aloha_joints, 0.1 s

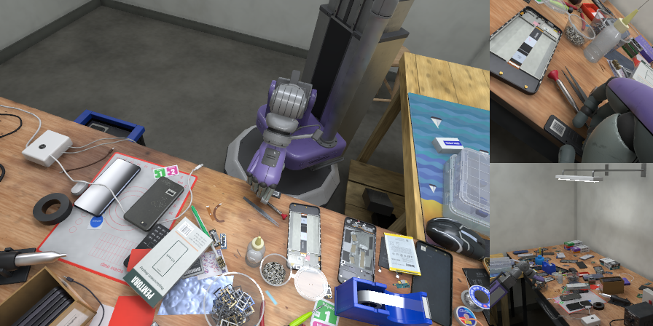R joints -50 124 52 -3 -87 4, 401 427 -4, 0 1 -100, 70 71 0, 8, tips 18 28 104, 18 67 104, 6 37 87, -8 31 78, -19 32 70. Torso joints 146. Camera 661 742 601, -32 -54 -78, -90 42 8
[-0.869, 2.170, 0.052, -0.046, -1.521, 0.069, 0.09, 0.018, 0.028, 0.104, 0.018, 0.067, 0.104, 0.006, 0.037, 0.087, -0.008, 0.031, 0.078, -0.019, 0.032, 0.070, 0.146]

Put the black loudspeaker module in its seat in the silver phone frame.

[-0.870, 2.167, 0.052, -0.046, -1.522, 0.068, 0.03, 0.018, 0.033, 0.104, 0.018, 0.064, 0.105, 0.006, 0.037, 0.087, -0.009, 0.031, 0.078, -0.018, 0.032, 0.071, 0.146]
